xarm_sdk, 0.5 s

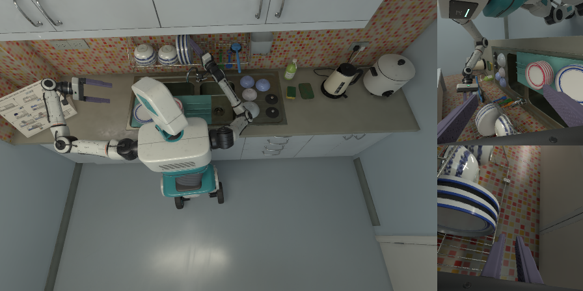R 666 -130 443, 84 50 21, -26 4 96, 20. L 402 362 398, 8 -86 -50, -5 50 -86, 128. Base. Camera -391 -174 1350, 39 -3 -92, -12 -99 -2
right.set_servo_cartesian([666.2, -130.1, 442.9, 78.0, 9.8, 118.8])
right.set_gripper_position(136)
left.set_servo_cartesian([401.6, 362.1, 398.3, -120.2, 0.0, -174.9])
left.set_gripper_position(850)
base.move(0.0, 0.0, 0.0)

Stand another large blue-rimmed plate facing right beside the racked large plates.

right.set_servo_cartesian([566.6, -46.9, 419.3, 74.0, 33.6, 124.1])
left.set_servo_cartesian([401.7, 362.1, 398.2, -120.2, 0.0, -174.9])
base.move(-0.1, 0.0, 0.0)
